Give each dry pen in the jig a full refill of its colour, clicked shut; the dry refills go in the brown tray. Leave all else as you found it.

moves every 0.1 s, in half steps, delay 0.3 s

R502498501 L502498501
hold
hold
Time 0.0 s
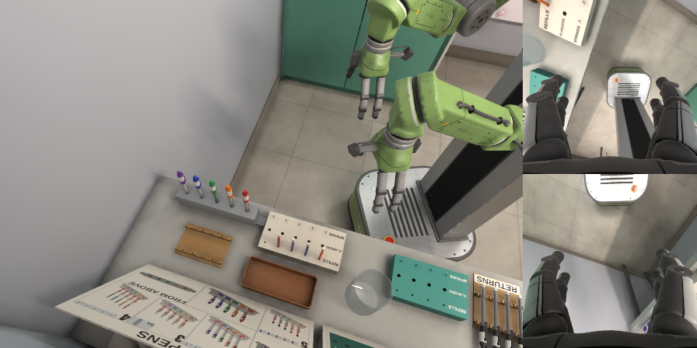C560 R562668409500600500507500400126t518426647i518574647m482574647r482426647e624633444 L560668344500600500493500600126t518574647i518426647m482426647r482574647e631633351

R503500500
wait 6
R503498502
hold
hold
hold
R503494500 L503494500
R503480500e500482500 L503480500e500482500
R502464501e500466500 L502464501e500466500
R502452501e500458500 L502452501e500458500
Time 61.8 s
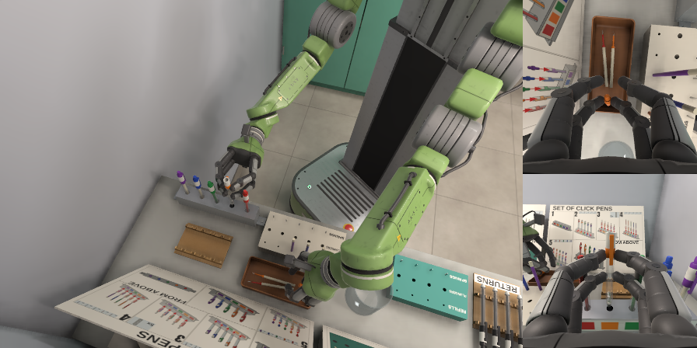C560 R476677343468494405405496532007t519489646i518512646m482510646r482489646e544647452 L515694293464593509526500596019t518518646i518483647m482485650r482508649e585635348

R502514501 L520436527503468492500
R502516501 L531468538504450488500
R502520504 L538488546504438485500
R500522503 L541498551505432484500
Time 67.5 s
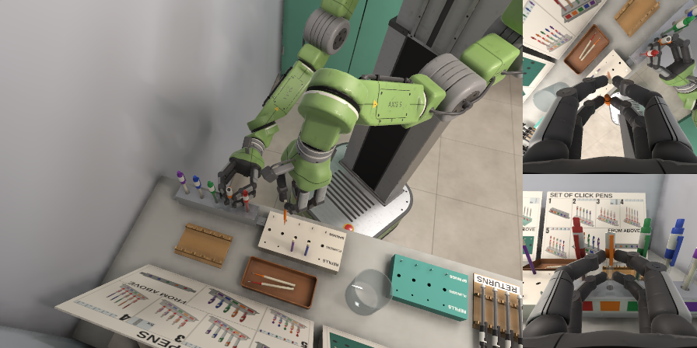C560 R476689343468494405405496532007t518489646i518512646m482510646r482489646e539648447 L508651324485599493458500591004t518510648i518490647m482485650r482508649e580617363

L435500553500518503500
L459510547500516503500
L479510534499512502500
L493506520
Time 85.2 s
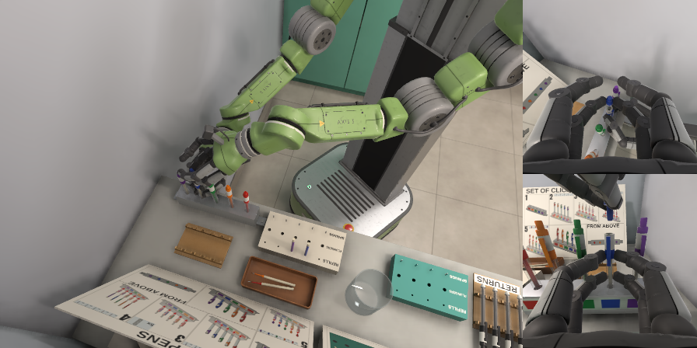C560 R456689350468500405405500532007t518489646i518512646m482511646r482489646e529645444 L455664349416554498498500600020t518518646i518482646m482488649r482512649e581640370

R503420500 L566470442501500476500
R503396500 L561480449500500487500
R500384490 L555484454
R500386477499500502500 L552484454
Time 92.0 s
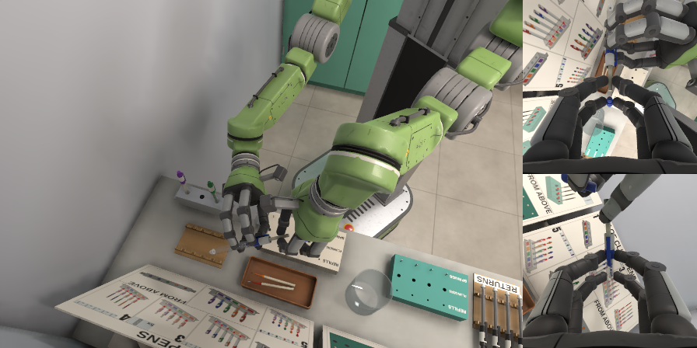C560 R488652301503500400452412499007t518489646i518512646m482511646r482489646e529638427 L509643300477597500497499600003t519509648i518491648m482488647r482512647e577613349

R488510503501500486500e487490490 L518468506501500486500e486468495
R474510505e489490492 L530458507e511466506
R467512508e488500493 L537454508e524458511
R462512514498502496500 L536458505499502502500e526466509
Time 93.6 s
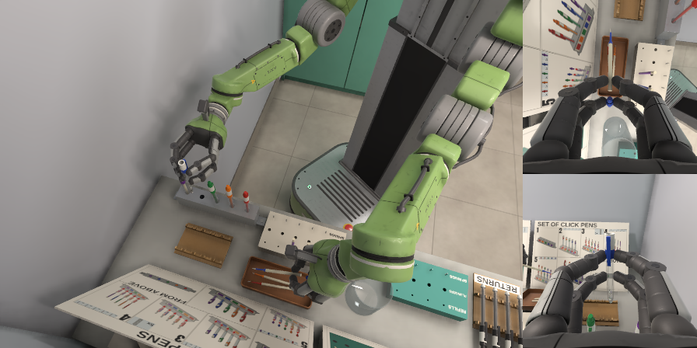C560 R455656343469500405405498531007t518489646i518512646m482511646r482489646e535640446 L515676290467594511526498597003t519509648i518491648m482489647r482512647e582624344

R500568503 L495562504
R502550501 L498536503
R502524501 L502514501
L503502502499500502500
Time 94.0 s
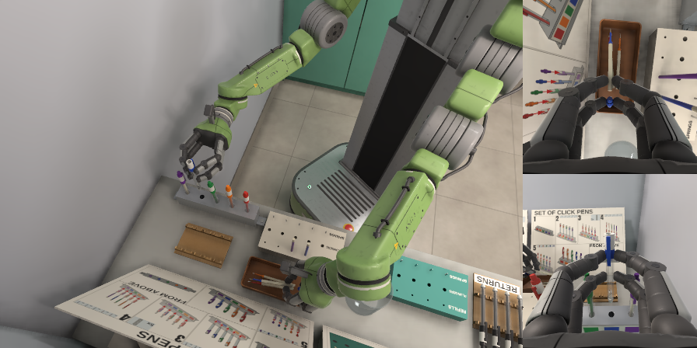C560 R456671350468501405405500532007t518489646i518512646m482511646r482489646e537644449 L513697290465593511527499596003t519509648i518491648m482489647r482512647e582631344

hold
hold
hold
hold
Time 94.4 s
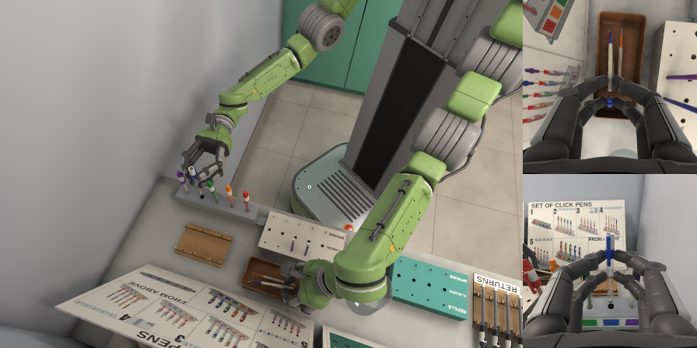C560 R456676350468500405405500532007t518489646i518512646m482511646r482489646e536646448 L513700290464593510527500596003t519509648i518491648m482489647r482512647e582633344

hold
L500498500
Re486478492
hold
Re490482493 Le498502499
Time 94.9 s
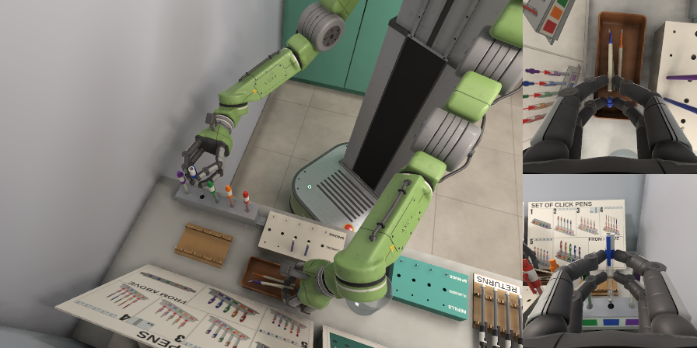C560 R456676350468501405405500532007t518489646i518512646m482511646r482489646e535646448 L513700290464593510527500596003t519509648i518491648m482489647r482512647e582633344

R502500501
Lt500515499i500489500m500506498r500493498
Lt500514498i500491499m500509498r500489498
Lt500514497i500491499m500512496r500486496
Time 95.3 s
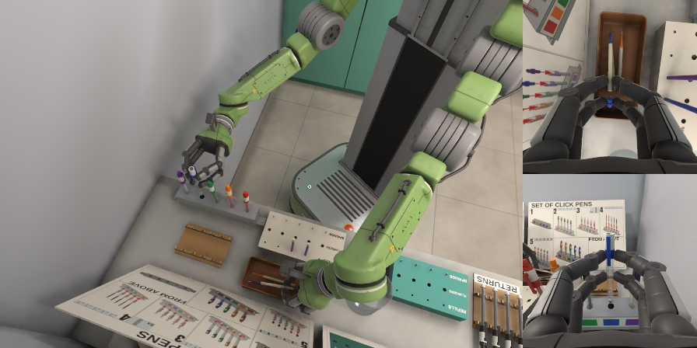C560 R456676350468501405405500532007t518489646i518512646m482511646r482489646e535644448 L513700290464593510527500596003t519509648i518491648m482489647r482512647e582633344

R500498503 Lt500503500i500497500m500516494r500485495
Lt500498502i500500501m500518492r500482492
Lt500495502i500502501m500519492r500481492
hold
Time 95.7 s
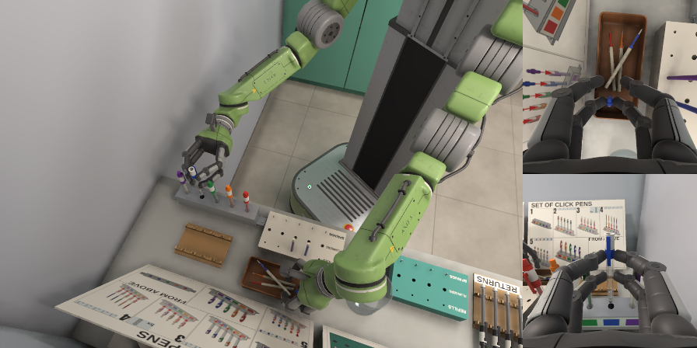C560 R456676350468501405405500532007t518489646i518512646m482511646r482489646e534643448 L513700290464593510527500596024t518523646i518483647m482488648r482512649e582633344

Ri500476488r500519491
hold
hold
hold
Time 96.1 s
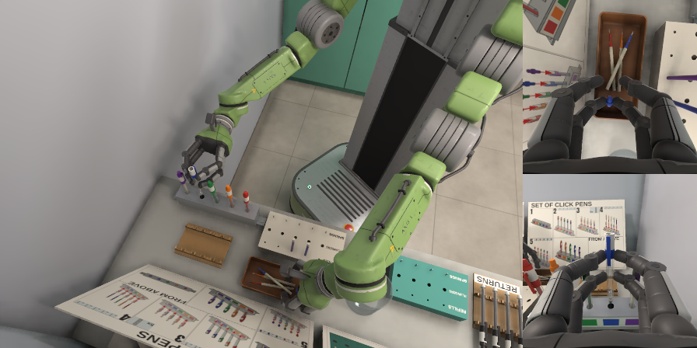C560 R456676350468501405405500532007t518489646i518512646m482511646r482489646e534643448 L513700290464593510527500596021t519520647i518483648m482489648r482512649e582633344

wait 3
R502500501 L506486502
R502502501 L507472500
R502506501 L507446500
R500510503 L507418500
R500512503 L506398502500498500500
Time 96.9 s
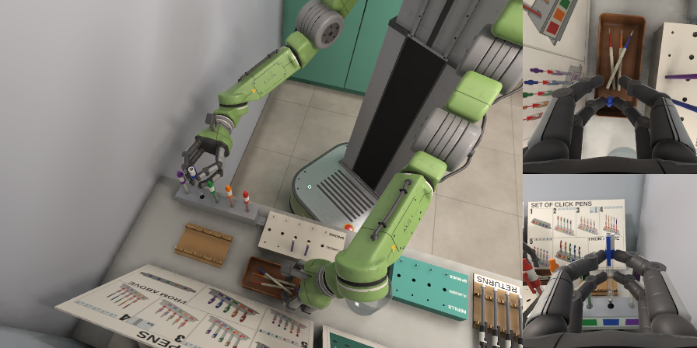C560 R456676350468501405405500532007t518489646i518512646m482511646r482489646e534643448 L513698290464593510527500596019t519519647i518484648m482489648r482512649e583633345

R500512503 L504394508501494498500
R502514501 L509420524502476494500
R502516501 L516456542504458488500
R502516501 L521480556505444486500
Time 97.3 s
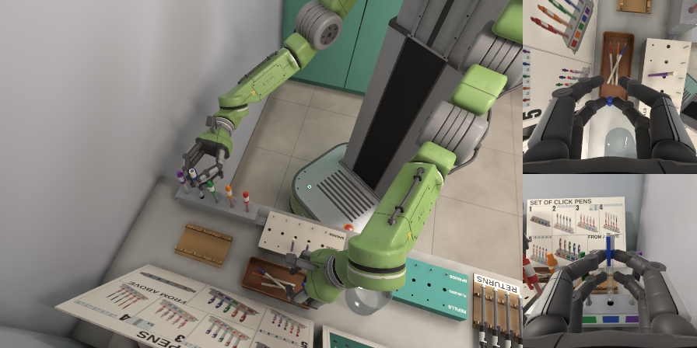C560 R455679350468501405405500532007t518489646i518512646m482511646r482489646e534644447 L514680289464593509525501597019t519519647i518484648m482489648r482512649e584629346

R502520504 L522494564504436485500
R500522503 L525502566505432484500
R502524501 L525504564505432484500
R502520501 L521510556504440485500
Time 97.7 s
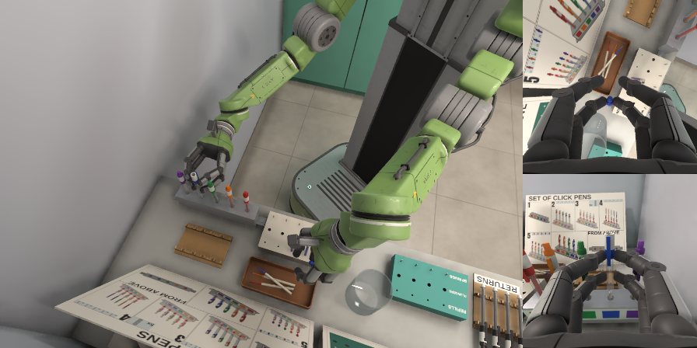C560 R456683350468500405405500532007t518489646i518512646m482511646r482489646e532644446 L518672298470595499491498600019t519519647i518484648m482489648r482512649e587627354

R502516501 L518518546504450488500
R502512501 L511522528503468492500
R503506500 L505524514
L504516505
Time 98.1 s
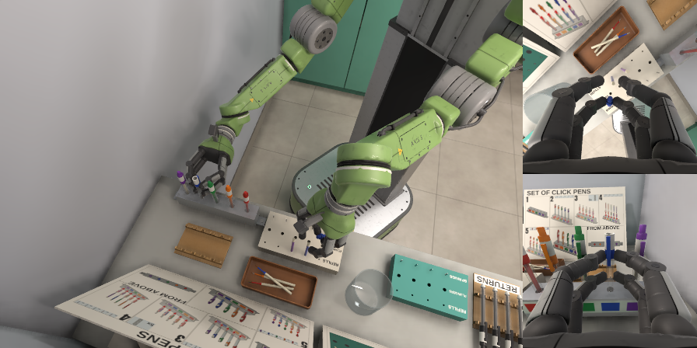C560 R456688350468500405405500532007t518489646i518512646m482511646r482489646e530645445 L523673311483598490446499584019t519519647i518484648m482489648r482512649e592627364

R502500501t500519490m500481492 L502504501500500500500
hold
hold
hold
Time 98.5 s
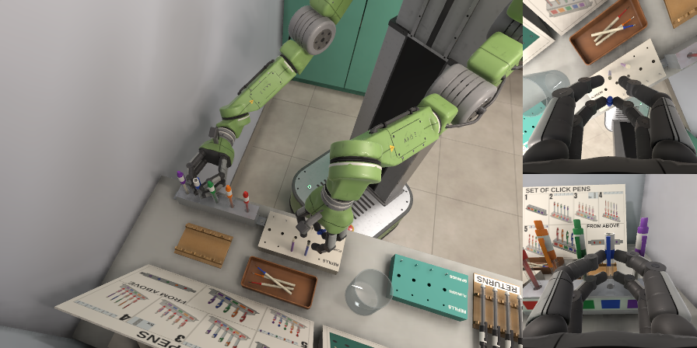C560 R456689350468501405405500532007t518489646i518512646m482511646r482489646e529645444 L524678314487599490438500579019t519519647i518484648m482489648r482512649e593627367

hold
L502502501
L502508501
L500516500
L500522500
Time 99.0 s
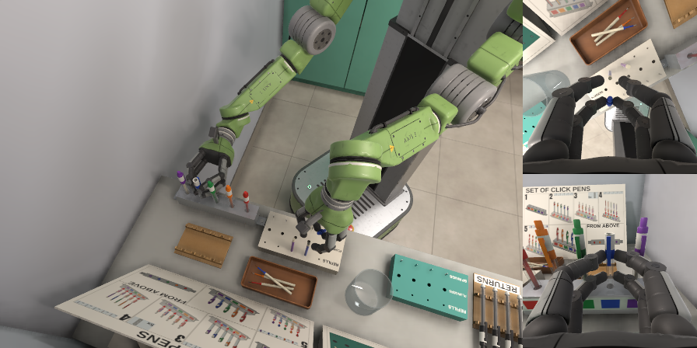C560 R456689350468501405405500532007t518489646i518512646m482511646r482489646e529645444 L524677314487599489438500578019t518519647i518484648m482489648r482512649e593627367

L502522501
L502514501
L502506501
hold
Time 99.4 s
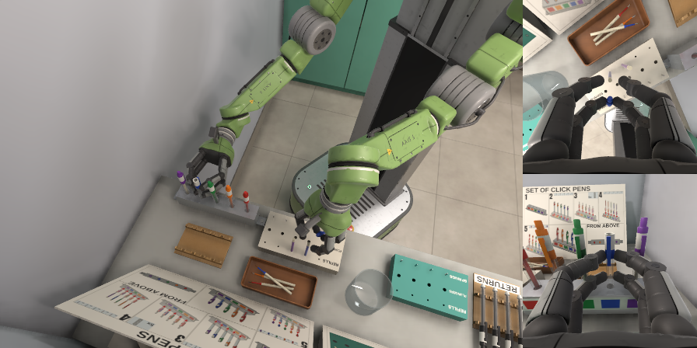C560 R456689350468501405405500532007t518489646i518512646m482511647r482489646e529645444 L524681313487599490438500579019t519519647i518484648m482489648r482512649e593628367

hold
Lt500490499i500506499m500505498r500495497
Lm500507496r500492495
L502500501m500510495r500491495
Lt500498500m500513494r500487494
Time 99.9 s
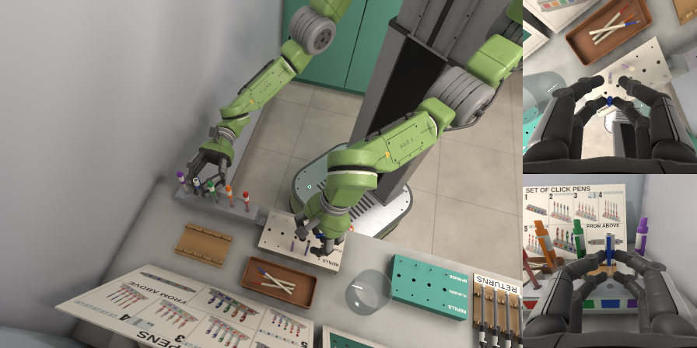C560 R456689350468501405405500532007t518489646i518512646m482511647r482489646e529645444 L524683313487599490438500579019t518519647i518484648m482489648r482512649e594629367

Lm500516493r500483492
Li500502499m500517493r500482492
Lt500499500i500503499
hold
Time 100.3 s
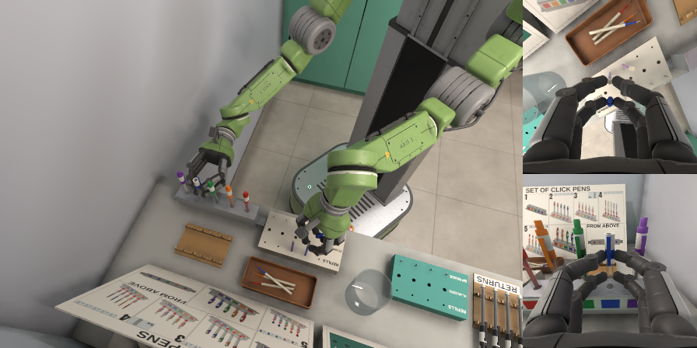C560 R456689350468501405405500532007t518489646i518512646m482511647r482489646e529645444 L524683313487599490438500579005t519510647i518489647m482489647r482513648e594629367

hold
L502494501
L502490501
L502486501
L502484501
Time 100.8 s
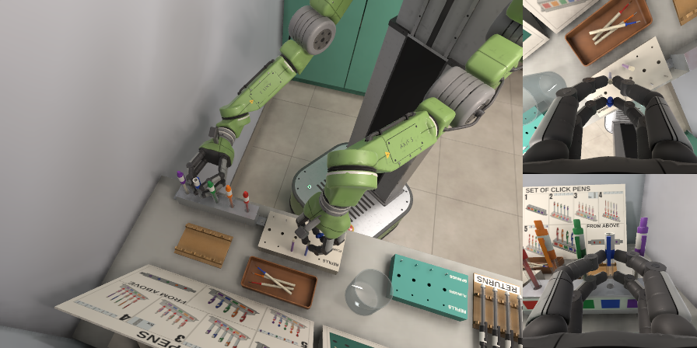C560 R456689350468501405405500532007t518489646i518512646m482511647r482489646e529645444 L524683313487599489438500579004t519510647i518490647m482489647r482512647e594629367

L502480501
L500476503
L502466501
L500454503
